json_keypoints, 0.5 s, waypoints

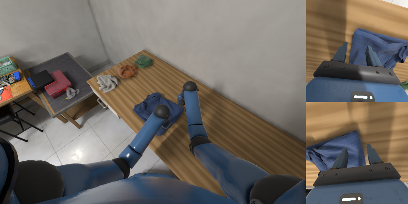R 605 -186 907, 9 -2 -100, -66 -75 -5, 57. L 437 -37 907, 8 -5 -100, 66 75 2, 56. Base. Head 3 54. Camera 103 2 1650, 58 3 -81, 5 -100 0
{"right": {"points": [594.7, -183.5, 1026.5, 630.8, -157.1, 908.8, 580.1, -214.5, 905.3]}, "left": {"points": [427.3, -31.4, 1026.3, 462.4, -8.8, 907.6, 412.5, -66.0, 906.2]}, "base": [0.0, 0.0, 0.000], "head": [0.051, 0.950]}

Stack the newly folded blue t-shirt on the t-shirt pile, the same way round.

{"right": {"points": [622.0, -182.6, 981.5, 649.0, -158.2, 861.3, 595.3, -208.7, 861.6]}, "left": {"points": [445.6, -38.4, 981.1, 470.1, -11.5, 861.0, 421.2, -65.5, 861.1]}, "base": [0.1, 0.4, 0.000], "head": [0.050, 0.950]}
